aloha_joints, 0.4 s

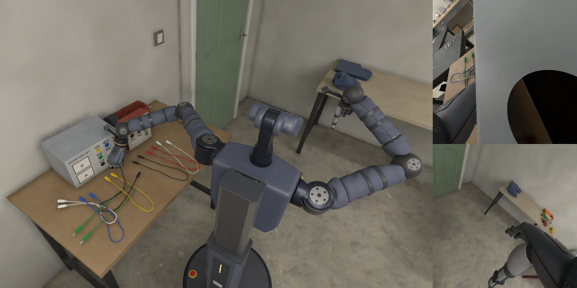R joints 118 47 -78 107 -94 96 -121, 505 -186 396, 0 0 -100, 100 0 0, 96, tips 15 -12 123, 21 106 124, 4 106 125, -13 107 122, -28 104 102. L joints 82 48 107 92 -102 -60 49, -14 708 36, 19 4 -98, 98 5 20, 0, tips 17 -37 106, 19 -52 108, 7 -45 63, -10 -43 56, -22 -42 51. Torso joints 662. Base. Camera -623 -150 1107, 66 32 -68, 49 -87 7
[1.426, 0.832, 1.869, 1.604, -1.783, -1.044, 0.861, 0.00, 0.017, -0.037, 0.106, 0.019, -0.052, 0.108, 0.007, -0.045, 0.063, -0.010, -0.043, 0.056, -0.022, -0.042, 0.051, 2.058, 0.822, -1.368, 1.859, -1.649, 1.684, -2.120, 1.00, 0.015, -0.012, 0.123, 0.021, 0.106, 0.124, 0.004, 0.106, 0.125, -0.013, 0.107, 0.122, -0.028, 0.104, 0.102, 0.662, 0.000, 0.000, 0.000]

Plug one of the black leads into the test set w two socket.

[1.419, 0.842, 1.872, 1.578, -1.788, -1.049, 0.877, 0.00, 0.020, -0.052, 0.098, 0.022, -0.039, 0.099, 0.007, -0.045, 0.063, -0.011, -0.043, 0.055, -0.021, -0.042, 0.051, 2.058, 0.822, -1.368, 1.859, -1.649, 1.684, -2.119, 1.00, 0.015, -0.012, 0.123, 0.021, 0.106, 0.124, 0.004, 0.106, 0.125, -0.013, 0.107, 0.122, -0.028, 0.104, 0.102, 0.662, 0.000, 0.000, 0.000]
